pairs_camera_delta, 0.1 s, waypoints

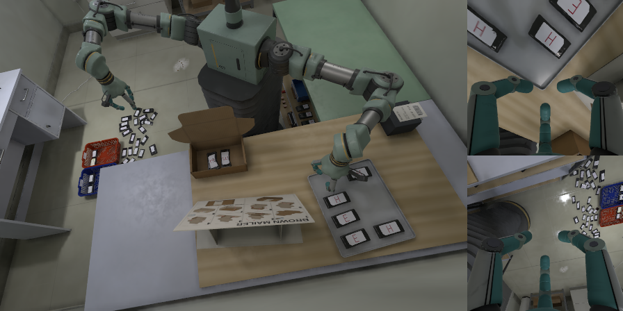R -469 -230 982, 13 42 90, -81 -47 34, 50, tips 0 -33 147, 28 16 147, -29 16 147. L 354 83 830, 12 48 87, -14 88 -46, 42, tips 0 29 133, 25 -15 132, -25 -14 133. Base. Camera 1785, -13 -42 -90

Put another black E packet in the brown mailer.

R: position x=-1 y=+0 z=+0 rotation rx=-0.2 ry=-0.2 rz=+0.1 grip=+1 thumb thumb_x=+0 thumb_y=-1 thumb_z=+0 index index_x=+0 index_y=+0 index_z=+0 middle middle_x=+0 middle_y=+0 middle_z=+0 | L: position x=+55 y=+85 z=-14 rotation rx=-8.4 ry=-6.6 rz=-16.2 grip=-1 thumb thumb_x=+0 thumb_y=+0 thumb_z=+0 index index_x=+1 index_y=+0 index_z=+0 middle middle_x=+0 middle_y=+0 middle_z=+0 | base forward=+0 left=+0 turn_left=+0.0
